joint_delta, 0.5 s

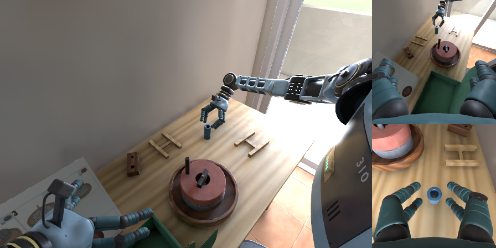R joints 21 51 -16 55 101 -80 -9, 482 -407 99, 23 67 -70, 95 -32 0, 50, tips 19 -33 131, 19 33 131, -19 33 131, -19 -32 131. L joints 70 68 -64 101 128 -70 30, 477 177 374, 5 -79 -61, -100 -6 0, 112, tips 19 81 122, 19 -81 122, -19 -81 122, -19 81 122. Torso joints 770. Base. Camera 264 261 737, 34 -65 -68, -90 -43 -3

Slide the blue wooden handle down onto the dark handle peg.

R521457481453477521475501t500500500i500501500m500500500r500499500 L500500500501500500500500t500500500i500501500m500501500r500500500 B500500500
